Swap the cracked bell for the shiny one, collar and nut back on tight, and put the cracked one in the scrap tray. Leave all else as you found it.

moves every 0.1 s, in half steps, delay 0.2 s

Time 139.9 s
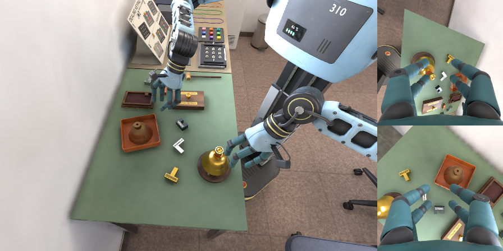C556 R475632364463588470437500578035t519474631i519525631m481525631r481475631e499579457 L535623305458590486412456483040t518529631i519472631m481471631r481528631e619568267

done
